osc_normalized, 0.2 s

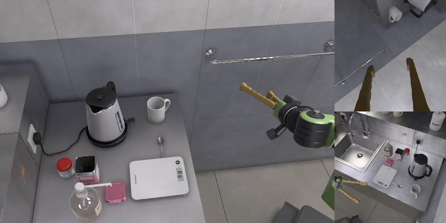R 117 -525 409, -52 -77 -36, 64 -64 44, 96. Camera 875 -326 1145, -53 -39 -76, -61 80 2

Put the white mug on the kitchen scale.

[-0.118, -0.166, -0.211, 0.027, -0.251, -0.189, -1.00]
